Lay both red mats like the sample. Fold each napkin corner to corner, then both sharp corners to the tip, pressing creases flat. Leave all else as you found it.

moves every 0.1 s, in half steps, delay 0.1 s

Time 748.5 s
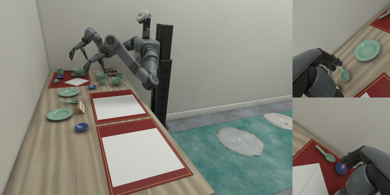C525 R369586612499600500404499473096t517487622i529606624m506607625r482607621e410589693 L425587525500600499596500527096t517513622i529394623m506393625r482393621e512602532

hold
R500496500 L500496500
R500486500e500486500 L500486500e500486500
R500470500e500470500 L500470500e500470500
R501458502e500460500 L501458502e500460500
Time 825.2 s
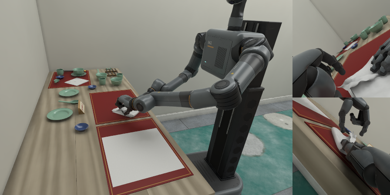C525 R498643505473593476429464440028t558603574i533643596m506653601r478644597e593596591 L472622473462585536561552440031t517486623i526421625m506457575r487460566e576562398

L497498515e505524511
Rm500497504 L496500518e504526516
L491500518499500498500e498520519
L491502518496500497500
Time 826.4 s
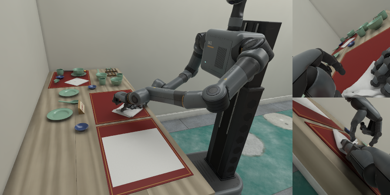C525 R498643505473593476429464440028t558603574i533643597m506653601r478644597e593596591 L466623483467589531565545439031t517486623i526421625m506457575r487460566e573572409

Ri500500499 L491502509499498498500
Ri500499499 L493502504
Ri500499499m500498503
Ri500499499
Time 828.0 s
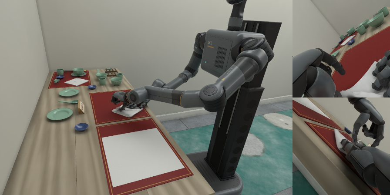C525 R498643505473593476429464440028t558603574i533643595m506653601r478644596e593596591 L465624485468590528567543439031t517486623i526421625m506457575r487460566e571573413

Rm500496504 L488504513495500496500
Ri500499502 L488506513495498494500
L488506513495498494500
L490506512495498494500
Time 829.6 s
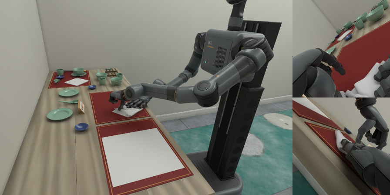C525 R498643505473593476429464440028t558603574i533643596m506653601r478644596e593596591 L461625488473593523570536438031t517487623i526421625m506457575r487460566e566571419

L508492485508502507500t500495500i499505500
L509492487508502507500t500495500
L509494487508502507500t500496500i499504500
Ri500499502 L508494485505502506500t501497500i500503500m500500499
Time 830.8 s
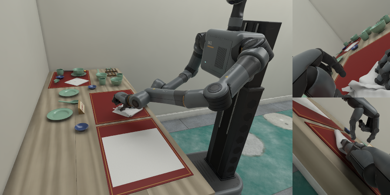C525 R498643505473593476429464440028t558603574i533642597m506653602r478644596e593596591 L466621480462585536561552440023t517481624i526427625m506456575r487460566e572568406

hold
hold
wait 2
L501498502
hold
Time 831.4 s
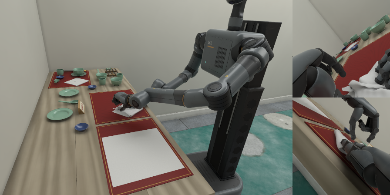C525 R498643505473593476429464440028t558603574i533642596m506653602r478644596e593596591 L466621480462585536561552440023t517481623i526427625m506456575r487460566e572567406

Ri500500501
hold
hold
Rm500496503
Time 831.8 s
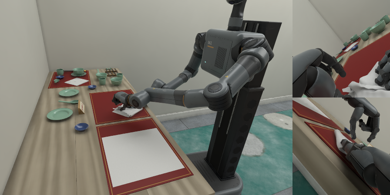C525 R498643505473593476429464440028t558603574i533643596m506653601r478644596e593596591 L466621480462585536561552440023t517481623i526427625m506456575r487460566e572568406

R500502500 L500498500
R500492500 L504486494
R497480499i500499500 L512474487t500497500i500503500
R493466495500504500500m500497503 L523464479495494491500t500495500i500504500
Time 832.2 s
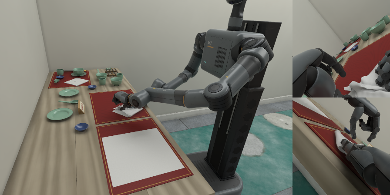C525 R498642505474593476429464440027t558603574i533643597m506651602r478644596e593596591 L467620480462585536561552440023t517481623i526427625m506456575r487460566e573568405

R486458487499508503500m500500501 L531460473489488483500i500504500
R480460479498514505500i500499500m500502499 L533466468483482480500t500499500i500501500m500501500
R474464471495516507500i500503496m500503498 L530474471482480478500t500496499i499505499m500501499r500500499
R468476469495518507500m500503497 L528480475482480478500t500498500i500502500m500501500r500500501
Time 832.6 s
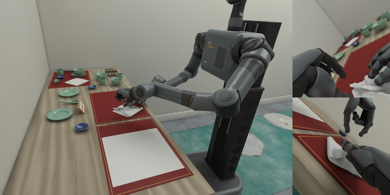C525 R495634502471593477426463444025t558603574i533639601m506650604r478644596e593598587 L473613474469591526571541442016t517476624i526431625m506456575r487460566e581573401

R468486467496518509500 L525480478482480478500t500498500i500502500m500500499r500500499
R473492473497516508500 L524482481484482481500t500494499i499505499m500500498r500500498
R482494482498510505500i500499500 L520486486487488484500t500499500i500501500m500499500r500500501
R491496491497506504500i500503496 L512492492493494490500t500501500i500499500m500500501r500500501
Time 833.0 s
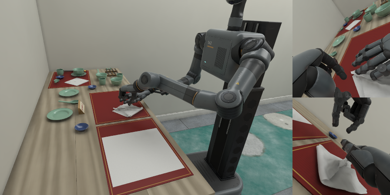C525 R488630496463590478422457456027t558603574i533640600m506653601r478644596e595604573 L479609469481598511584522450011t517473623i525434624m506456574r487460566e582572400

Lt500503501i500497501
R500500500500500500500
hold
Ri500499500
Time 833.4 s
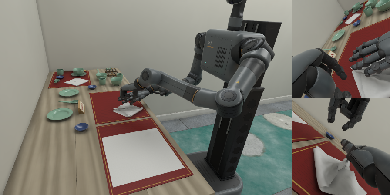C525 R487630495461589478421455458027t558603574i533640600m506653601r478644596e595604570 L481608467485599508586517452013t517474624i525433625m506456575r487460567e581571399

R501502497500502500500i500503496 L501500497
R496506488500508500500e503506476 L508498489499498498500
R489512479500516500500e502508456 L520494477497494495500
R485520467500524500500e500510433 L535488458495492489500
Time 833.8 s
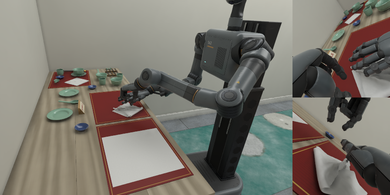C525 R487630494461589479420455460026t558603574i533639601m506653601r478644596e596605568 L482607467486599507586516452013t517474624i525433625m506456575r487460567e582571399

R483526462500528500500i500499500e497508428 L547484442493488486500
R485534470500522500500e489504452 L552484435493486486500
R490540485501512502500i500503496e484500486 L550484439493488486500
R493540499e480498510 L538488456494492488500
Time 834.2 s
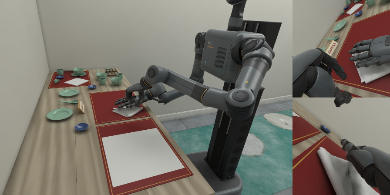C525 R483636487458590486414456475025t558603574i533638603m506653601r478644596e595606555 L491604455494600502591507459013t517474624i525433625m506456575r487460567e588568391

R496536506500502500500e481498521 L523492475495494491500
R496528506e483498520 L510496488
R497520504500498500500e487498518
R499510503500494500500e485496523
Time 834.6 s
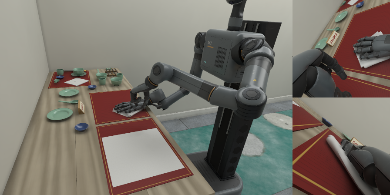C525 R482643487457589488414455477026t558603574i533640600m506653601r478644596e591606558 L497602449500600499593500464013t517474624i525433625m506456575r487460567e592564387

R502506504500488500500i500499500e482494531
R502504504499484498500i500500499
R502502504501482497500i500500498
R503504501502482499500
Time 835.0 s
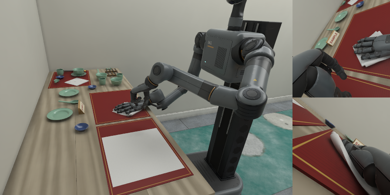C525 R482644487457589484416455471027t558603574i533641599m506653601r478644596e588605564 L497602448500600499593500464013t517474624i525433625m506456575r487460567e592564387

R503500501500486500500i500501497
R501486502501492497500i500501496
R500468500
R501444497i500502495
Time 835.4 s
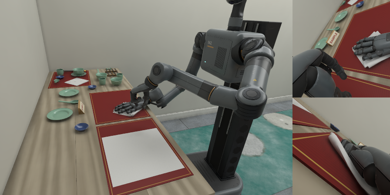C525 R482643488460589480419455463027t558603574i533641598m506653601r478644596e585604569 L497603448500600499593500464013t517474624i525433625m506456575r487460567e592564387

R502432499i500501499
R500440500i500501501
R500460500
R500482500e491496509
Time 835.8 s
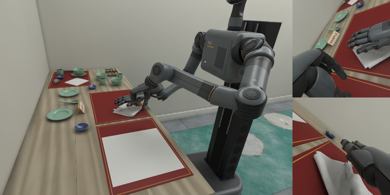C525 R483631487460590480419456462028t558603574i533643595m506653601r478644596e581602573 L497602448500600499593500464013t517474624i525433625m506456575r487460567e592564387

R500494500e494498505
Re498500501
hold
B500500502
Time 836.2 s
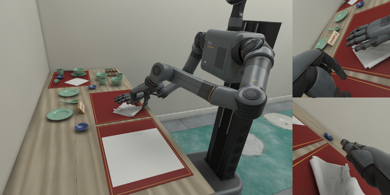C525 R483629488460590481419456462028t558603574i533643596m506653601r478644596e580601575 L497603448500600499593499464013t517474624i525433625m506456575r487460567e592564387

B501500513
B502500531
R500500496 L501500497 B502500547
L502502495 B502500553
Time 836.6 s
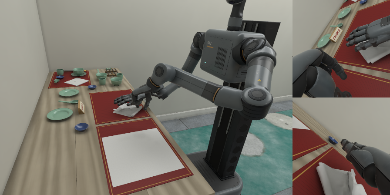C525 R483629480462590478421456458028t558603574i533643596m506653601r478644596e577601573 L500602441500600499595499469013t517474624i525433625m506456575r487460567e596564386

L503500496 B503500547
B502500531
hold
R498500505 L496500506
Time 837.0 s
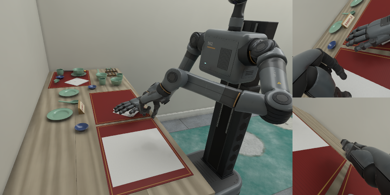C525 R487629461464590474427456448028t558603574i533643596m506653601r478644596e567601564 L508603425500600499598500481013t517474624i525433625m506456575r487460567e612564382

hold
hold
hold
hold
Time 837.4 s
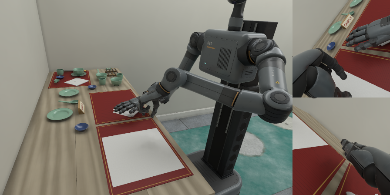C525 R487629462464590474426456449028t558603574i533643596m506653601r478644596e567601565 L507603426500600499598499480013t517474624i525433625m506456575r487460567e611564382

hold
R506500490500496500500 L507504487
R513502478502490499500 L514508470499502498500t500506500i501494500
R521504467504484498500 L526516446t500511500i501490500
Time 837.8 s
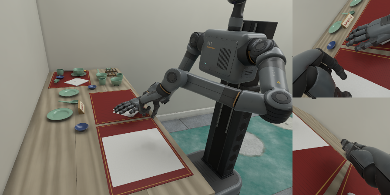C525 R487629461465590473427456447028t558603574i533643596m506653601r478644596e567601565 L508603425501600499598499480013t517474624i525433625m506456575r487460567e612564382

R526506458503482496500 L539522426499504498500t500510500
R530504449503478496500 L546526418501506497500
R536506443503474496500 L551524416500506496500i500498500
R537506441503474496500 L557526417
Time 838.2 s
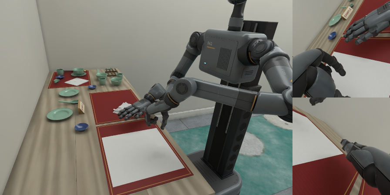C525 R494630451471591471436459435028t558603574i533643596m506653601r478644596e562600563 L517608409502600499597497476028t517485624i526423625m506456575r487460567e624561378

R537506441503474496500 L558526421499504498500
R537504441503472496500 L564526423498504496500
R534506444503474496500e453482479 L563524425500504496500
R530506449503478496500 L560524429500506496500
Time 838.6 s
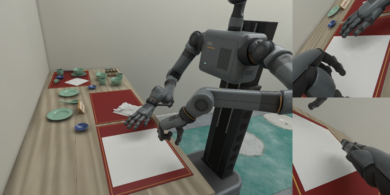C525 R503632438479593468449462423028t558603574i533643596m506653601r478644596e554598558 L531613392505600498596495473029t517485624i526423625m506456575r487460567e638553375

R527504455503480496500 L557524431
R522502464503482496500 L544518446498502496500
R516502474502488499500 L527512466499502498500
R509502487500494500500 L512506485
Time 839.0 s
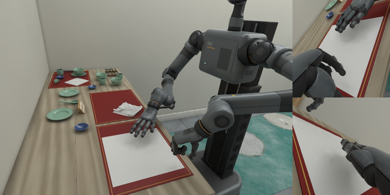C525 R509633429486594468460465415028t558603574i533643596m506653601r478644596e546594553 L542618379506600497595493471029t517485624i526423625m506456575r487460567e647545374

hold
hold
hold
R502510499 L502510499
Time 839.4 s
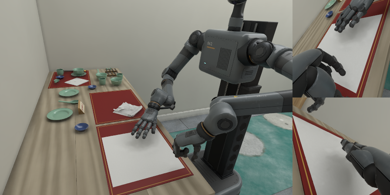C525 R509633428486594468461465415028t558603574i533643596m506653601r478644596e546594552 L543618378507600497595493470029t517485624i526423625m506456575r487460567e648545375

R502522499 L502524499
R502536499 L500538500
R503544501500502500500 L500544500
R501538502 L499536498
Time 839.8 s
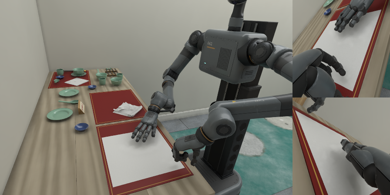C525 R510639428486594468461465415028t558603574i533643596m506653601r478644596e547595551 L543624378507600497595493470029t517485624i526423625m506456575r487460567e647547375

R501524502 L501524502
R502512508500498500500 L506510512500496500500e504496500
R505504515500494500500 L516504523499490498500
R510502529500488500500 L533506542499488498500i500499500
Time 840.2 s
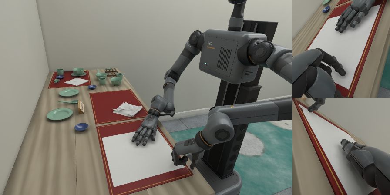C525 R510643429486594468462465415029t558603574i533643596m506654600r478644596e550597550 L543628379506600497596493472029t517485624i526423625m506456575r487460567e647550375

R514500540502484499500m500499502 L545506558501488502500
R515500546502484499500m500498502r500500501 L551512566504488512500
R516502544501484497500 L549516565506488524500
R512502532501488497500m500498502 L542518551508492529500
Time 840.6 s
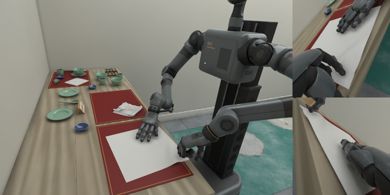C525 R513643437490594467471465411029t558603574i533643596m506654600r478644597e546593559 L552629391500600499598500481029t517485624i526423625m506456575r487460567e656547377

R505502518502492499500 L528514533506498530500t500497500i500502500
R502502508m500498503 L513510516506500533500t500496500i500503500
R501502502500498500500m500497503 L503506505507500535500t500492499i499507499m500500497r500500498
R498502501 L499506503507500537500t500496500i500504500m500499500r500500501
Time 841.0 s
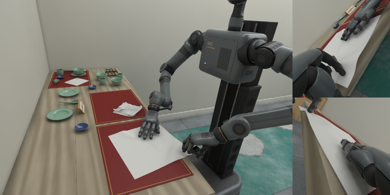C525 R514643441492594466476465409029t558603574i533643596m506654600r478645597e543589565 L555631397476597503596525484026t517482624i526424625m506456575r487460567e670554385

Rm500497503 L498506501507500537500t500498500m500500501r500500501
R500502500 L497504499506500529500t500495500i499504500m500500499r500500499
R500500500m500497503 L496504500504500521500t500497500i500503500m500500501r500500499
R500488500m500497504 L494500501t500496500i500504500r500500501
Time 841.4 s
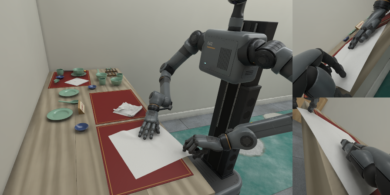C525 R514643441492594466476465409028t558603574i533643596m506653600r478644597e543589565 L554632398454588507587547485018t517477624i526429625m506456574r487460566e677563394

R501474502 L494498501t500496500i500503500m500500501r500500501
R508454512502502499500m500499501 L494496501i500504500
R517442525504504498500m500501498 L495496503t500496500i500504500
R531450547505508497500m500502497 L495496503t500496500i500503500
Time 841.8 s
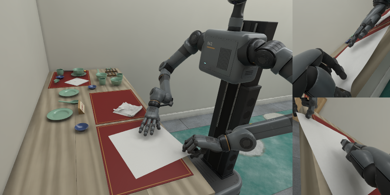C525 R515636443492594467475466409027t558603574i533643596m506651604r478644597e541587567 L553632398451587508586549485012t517473624i525433625m506456575r487460567e677565395

R544466565505512497500m500502498 L496496502t500496500i500504500
R550478576508512498500e542490569 L496492502t500496500i500504500
R551478577508512498500e542484569 L495488503t500496500
R551480573507512496500e544482565 L494488501t500496500i500504500
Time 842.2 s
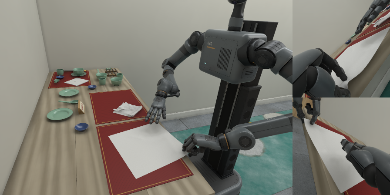C525 R524629458491596472467470410028t558603574i533643596m506653601r478644597e547585580 L552630398451587508586549485005t517468624i525438625m506456575r487460567e676565394

R545484567507512496500e544482556 L496490500t500496500i500504500
R533486551506508499500 L498494501t500496500i500504500
R523492531504506498500 L498498501t500496500i500504500
R510498515 Lt500496500i500504500
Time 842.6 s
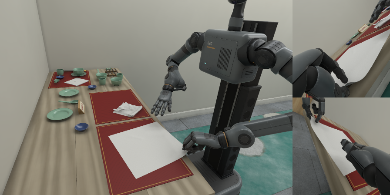C525 R533625471490597476460474412028t558603574i533643596m506653601r478644597e556581592 L551628399451587508586549485000t517464624i524442625m506456575r487460567e676565394

R502500504 L497496499t500496500i500504500
R500500500 L495482503499500498500t500496500i500505500
L489464505498498492500t500495500i500505500
L479440508497496486500t500495500i500505499
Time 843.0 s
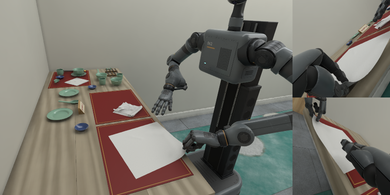C525 R533625472491597477459475412028t558603574i533643596m506653601r478644597e557580594 L550626399452588507586548485000t517460624i524446625m506456575r487460567e676564394

L467418510496496479500t500493499i499507498
L455412516497496477500
L445414519497496477500t501490496i499511496m500500498r500500498
L436422519497496477500t502485495i499515494m500500497r500500497
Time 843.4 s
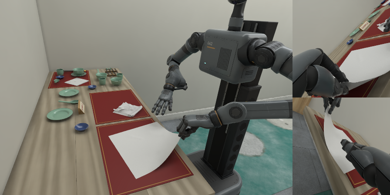C525 R533625472491597477459475412028t558603574i533643596m506653601r478644597e557580594 L542609401466594504593534488000t516460625i524447626m506456575r487460567e670557386

L429430518497496477500m500500497
L421438520497496477500m500500497r500500497
L415446523495496478500m500500497r500500497
L412456525495496478500m500500497
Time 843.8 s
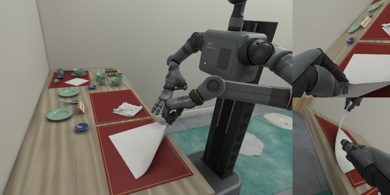C525 R533625472491597477459475412028t558603574i533643596m506653601r478644597e557580594 L527595405483599501598517490000t515459624i524448625m506456571r487460563e649553377

L405466526498496479500m500500497r500500497
L400480528498496479500m500500497
L400494528498496479500m500500497r500500497
L402510528496496479500m500500497r500499497
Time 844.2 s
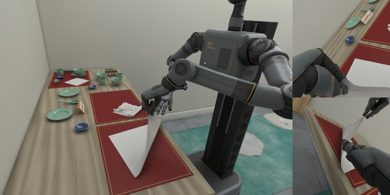C525 R533625472491597477459475412028t558603574i533643596m506653601r478644597e557580593 L507590410500600500600500494000t515459624i524447626m506456567r487460560e619557377

L405522526496496479500m500500497
L409536524496496479500m500499498
L414548521497496481500r500499499
L422562519499496485500r500498499
